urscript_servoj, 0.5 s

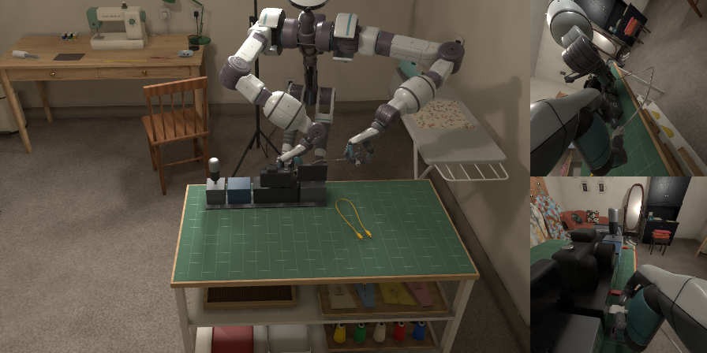R joints 113 7 -119 94 -122 94 7, 724 56 38, 46 11 -88, 15 -99 -5, 5, tips 24 40 134, 27 73 136, 9 56 78. L joints 103 83 -102 121 81 -22 -44, 607 340 99, 47 7 -88, -30 95 -8, 6, tips 24 -39 133, 27 -74 135, 9 -56 78. Torso joints 470. Base. Camera 2454 408 1319, -79 -21 -58, -25 97 -1
servoj([1.9712, 0.1216, -2.0808, 1.6419, -2.1223, 1.6456, 0.1136]) # right
rq_move(245) # right
set_thumb([0.024, 0.040, 0.134]) # right
set_index([0.027, 0.073, 0.136]) # right
set_middle([0.009, 0.056, 0.078]) # right
servoj([1.7922, 1.4565, -1.7834, 2.1185, 1.4100, -0.3787, -0.7675]) # left
rq_move(243) # left
set_thumb([0.024, -0.039, 0.133]) # left
set_index([0.027, -0.074, 0.135]) # left
set_middle([0.009, -0.056, 0.078]) # left
set_torso([0.470])
set_base([0.000, 0.000, 0.0000])

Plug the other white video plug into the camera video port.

servoj([1.9686, 0.0821, -2.1135, 1.6119, -2.1499, 1.6839, 0.1250]) # right
rq_move(255) # right
set_thumb([0.028, 0.066, 0.119]) # right
set_index([0.033, 0.048, 0.120]) # right
servoj([1.7924, 1.4543, -1.7833, 2.1165, 1.4104, -0.3799, -0.7670]) # left
rq_move(255) # left
set_thumb([0.025, -0.050, 0.129]) # left
set_index([0.029, -0.062, 0.128]) # left
